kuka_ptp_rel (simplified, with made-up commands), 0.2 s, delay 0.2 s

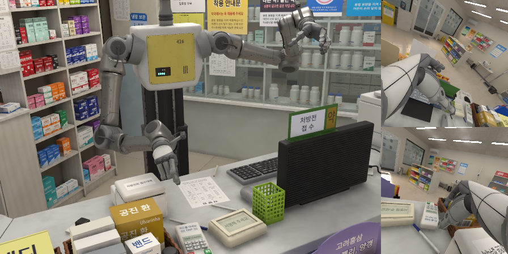R joints 18 16 -31 98 -27 -54 73, 710 -150 145, 55 16 -82, 81 -31 49, 9, tips 17 32 122, 18 69 123, 7 47 80, -11 43 71. L joints 2 70 31 133 74 -63 95, 543 408 533, 46 -77 -44, -85 -53 4, 104, tips 9 10 133, 25 -112 135, 7 -113 135, -11 -113 131. Torso joints 863. Camera 1777 -423 732, -90 27 -34, 30 95 -4

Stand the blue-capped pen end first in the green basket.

R: PTP_REL {A1 6.25, A2 -0.26, A3 -3.72, A4 -6.83, A5 6.34, A6 -12.36, A7 7.34}
L: PTP_REL {A1 -0.02, A2 0.02, A3 0.12, A4 0.02, A5 0.08, A6 -0.05, A7 0.01}
